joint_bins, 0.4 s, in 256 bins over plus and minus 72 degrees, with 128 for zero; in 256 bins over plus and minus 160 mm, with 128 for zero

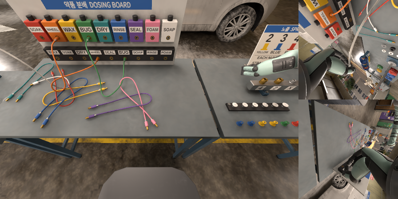R joints 22 71 20 116 127 -94 -65, 475 -347 1076, 80 -1 -60, -19 94 -27, 0, tips 15 31 90, 16 48 92, 5 37 63. L joints 85 93 -62 92 74 -107 19, 523 595 1168, -18 93 -31, -95 -8 31, 6, tips 15 -31 105, 15 -51 93, 3 -49 105. Torso joints 216. Base. Head 0 45. Camera 154 0 1329, 59 0 -81, 0 -100 0

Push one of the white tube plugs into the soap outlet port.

128 128 128 128 128 128 128 0 128 128 128 128 128 128 128 128 128 146 130 134 124 124 137 87 0 128 128 128 128 128 128 128 128 128 128 128 128 128 128 128
